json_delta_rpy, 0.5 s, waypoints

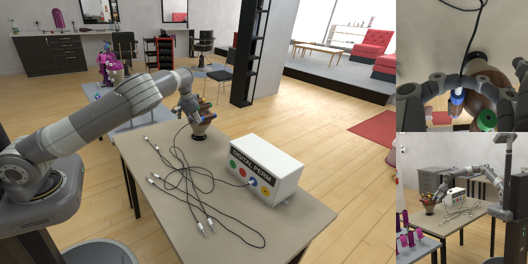R 694 316 177, 27 17 -95, -28 96 9, 0, tips 0 -14 159, 30 95 176, 0 6 161, -30 95 176. Camera 346 -621 724, 32 79 -52, 93 -36 3

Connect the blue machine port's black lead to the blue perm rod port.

{"arm": {"position": {"x": -0.7, "y": 0.8, "z": 0.8}, "grip": 0.11, "thumb": {"thumb_x": 0.0, "thumb_y": -8.7, "thumb_z": -1.3}, "index": {"index_x": 0.0, "index_y": 26.9, "index_z": -16.7}, "middle": {"middle_x": 0.0, "middle_y": 14.6, "middle_z": -1.2}, "ring": {"ring_x": 0.0, "ring_y": 25.4, "ring_z": -15.4}}}
